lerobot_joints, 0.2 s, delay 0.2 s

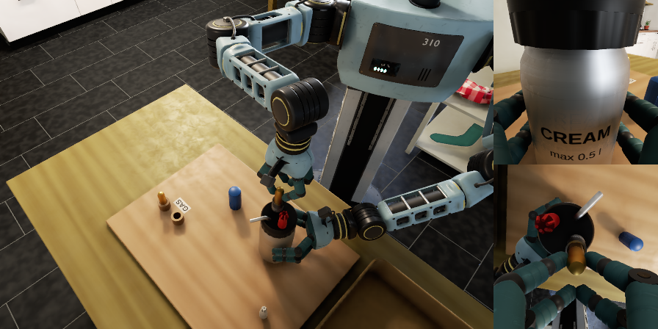R joints 98 40 -83 87 -85 103 -28, 519 -198 235, -1 -2 -100, -25 -97 2, 13, tips 19 -14 130, 19 15 131, -19 6 128, -19 -6 128. L joints 57 7 -91 64 -133 -12 -76, 553 -198 78, 42 -90 -10, -91 -42 1, 70, tips 18 42 131, 19 -44 131, -19 -45 131, -19 42 131. Torso joints 690. Base. Camera 913 -150 793, -59 -19 -78, -31 95 0
{"right_j1.pos": 97.7, "right_j2.pos": 40.3, "right_j3.pos": -83.3, "right_j4.pos": 86.7, "right_j5.pos": -85.2, "right_j6.pos": 102.9, "right_j7.pos": -28.1, "right_grip.pos": 11, "right_thumb_x.pos": 18.7, "right_thumb_y.pos": -13.8, "right_thumb_z.pos": 130.5, "right_index_x.pos": 18.6, "right_index_y.pos": 15.1, "right_index_z.pos": 130.8, "right_middle_x.pos": -18.6, "right_middle_y.pos": 6.5, "right_middle_z.pos": 127.8, "right_ring_x.pos": -18.6, "right_ring_y.pos": -6.3, "right_ring_z.pos": 128.0, "left_j1.pos": 57.0, "left_j2.pos": 6.9, "left_j3.pos": -90.6, "left_j4.pos": 64.0, "left_j5.pos": -133.2, "left_j6.pos": -12.4, "left_j7.pos": -75.6, "left_grip.pos": 63, "left_thumb_x.pos": 18.2, "left_thumb_y.pos": 41.9, "left_thumb_z.pos": 130.8, "left_index_x.pos": 18.6, "left_index_y.pos": -44.2, "left_index_z.pos": 130.9, "left_middle_x.pos": -18.6, "left_middle_y.pos": -44.9, "left_middle_z.pos": 131.1, "left_ring_x.pos": -18.6, "left_ring_y.pos": 42.5, "left_ring_z.pos": 130.5, "t1.pos": 689.7, "forward.pos": 0.0, "left.pos": 0.0, "turn_left.pos": 0.0}

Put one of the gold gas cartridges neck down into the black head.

{"right_j1.pos": 97.1, "right_j2.pos": 40.6, "right_j3.pos": -83.5, "right_j4.pos": 87.1, "right_j5.pos": -85.6, "right_j6.pos": 102.3, "right_j7.pos": -28.1, "right_grip.pos": 8, "right_thumb_x.pos": 18.7, "right_thumb_y.pos": -14.8, "right_thumb_z.pos": 130.5, "right_index_x.pos": 18.6, "right_index_y.pos": 14.1, "right_index_z.pos": 130.8, "right_middle_x.pos": -18.6, "right_middle_y.pos": 6.5, "right_middle_z.pos": 128.8, "right_ring_x.pos": -18.6, "right_ring_y.pos": -7.3, "right_ring_z.pos": 128.0, "left_j1.pos": 57.0, "left_j2.pos": 6.9, "left_j3.pos": -90.7, "left_j4.pos": 63.9, "left_j5.pos": -133.2, "left_j6.pos": -12.5, "left_j7.pos": -75.5, "left_grip.pos": 50, "left_thumb_x.pos": 17.7, "left_thumb_y.pos": 13.6, "left_thumb_z.pos": 126.6, "left_index_x.pos": 19.6, "left_index_y.pos": -0.2, "left_index_z.pos": 119.9, "left_middle_x.pos": -17.6, "left_middle_y.pos": -1.9, "left_middle_z.pos": 121.1, "left_ring_x.pos": -17.6, "left_ring_y.pos": 0.5, "left_ring_z.pos": 118.5, "t1.pos": 689.7, "forward.pos": 0.0, "left.pos": -0.1, "turn_left.pos": 0.0}
